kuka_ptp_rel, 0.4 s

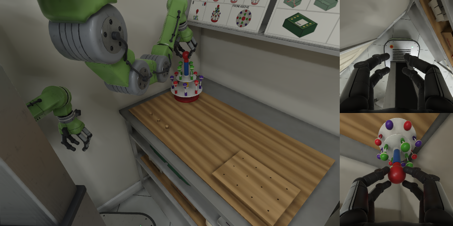R joints 19 34 28 67 125 138 39, 656 -404 269, 33 -16 -93, 37 93 -2, 27, tips 19 -21 145, 18 23 145, -18 21 145, -18 -20 145. L joints -39 -54 53 101 44 -126 173, 242 70 25, 0 0 -100, 0 -100 0, 29, tips 18 23 147, 18 -22 146, -18 -22 146, -18 23 146. Torso joints 737. Base. Camera -320 -386 619, 80 7 -60, 5 -100 -6

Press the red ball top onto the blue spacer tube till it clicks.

R: PTP_REL {A1 0.11, A2 -11.27, A3 13.26, A4 5.22, A5 -9.74, A6 12.87, A7 -10.37}
R: GRIP(61.4)
R: SET_thumb({thumb_x -0.3, thumb_y -14.1, thumb_z 1.7})
R: SET_index({index_x 0.0, index_y 14.0, index_z 1.8})
R: SET_middle({middle_x 0.0, middle_y 13.2, middle_z 1.0})
R: SET_ring({ring_x 0.0, ring_y -13.6, ring_z 1.6})
L: PTP_REL {A1 -0.13, A2 -0.12, A3 0.02, A4 0.12, A5 -0.03, A6 0.01, A7 0.12}
L: GRIP(29.3)
